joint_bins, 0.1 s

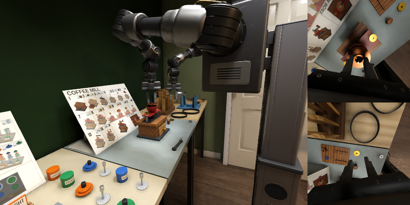R joints 107 39 -125 105 -63 6 33, 510 -311 1030, 0 0 -100, -85 -52 -1, 33. L joints 106 1 -112 97 -67 13 -44, 486 19 1065, 0 0 -100, -76 -65 0, 29. Torso joints 854. Base. Camera -33 698 1227, 58 -79 -19, -81 -59 -4

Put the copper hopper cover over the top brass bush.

128 128 128 128 128 128 128 77 128 131 129 134 130 122 131 48 128 128 128 128
